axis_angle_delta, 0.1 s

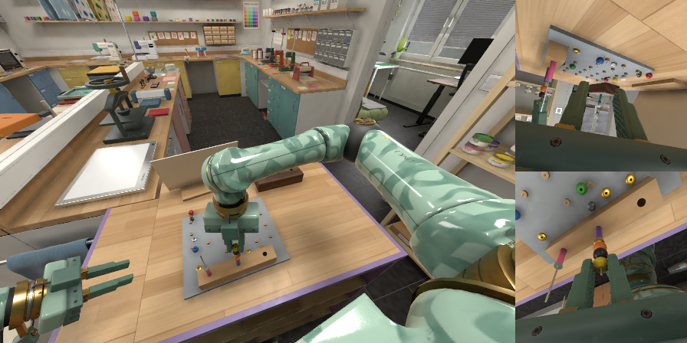R 337 -72 146, -16 8 -98, -43 -90 0, 17. L 406 182 111, 21 -79 -57, 97 25 0, 30. Base. Head -25 41. Camera 136 -36 552, 69 -32 -65, -43 -90 0

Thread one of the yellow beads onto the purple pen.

right position: 0.0 0.0 -0.4; rotation: 0.12 -0.98 0.13 0.2; gripper: 0.0
left position: 0.0 0.0 0.0
base: 0.0 0.0 0.0
